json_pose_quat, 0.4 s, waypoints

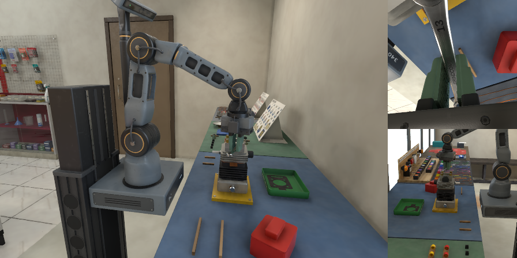R 408 -25 225, 0 -1 -100, 95 -31 0, 13. Base. Camera 381 -715 456, -16 96 -25, 99 17 1
{"arm": {"position": [0.408, -0.025, 0.225], "rotation": [0.003, 0.809, 0.587, -0.005], "gripper": 0.013}, "base": [0.000, 0.000, 0.000]}

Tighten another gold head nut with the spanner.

{"arm": {"position": [0.392, -0.023, 0.245], "rotation": [0.005, 0.809, 0.588, -0.002], "gripper": 0.000}}
